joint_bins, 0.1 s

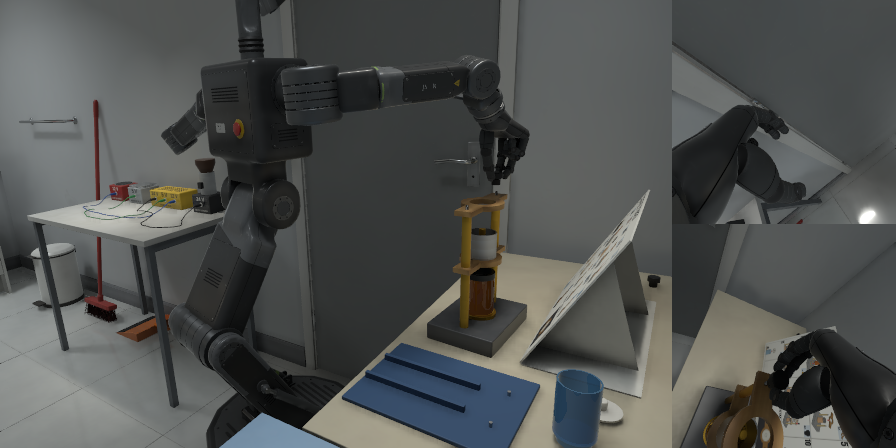R joints 93 131 -90 111 102 -57 -19, 195 -592 329, 2 2 -100, 100 -6 2, 20, tips 15 28 124, 24 63 125, 6 62 125, -10 43 56, -22 42 51. L joints -20 63 44 132 65 -89 26, 323 426 345, 0 0 -100, -100 -10 0, 70, tips 15 -4 124, 24 -89 126, 6 -90 126, -10 -40 66, -22 -39 59. Torso joints 384. Base. Camera -683 -1126 503, 61 75 -27, 76 -64 -5

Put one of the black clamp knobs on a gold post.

128 128 128 128 128 128 129 14 128 128 128 128 128 128 128 128 128 128 128 128 128 128 128 128 128 128 128 128 128 128 187 128 128 128 128 128 128 128 128 128 128 128 128 128 128 128 128 128 128 128
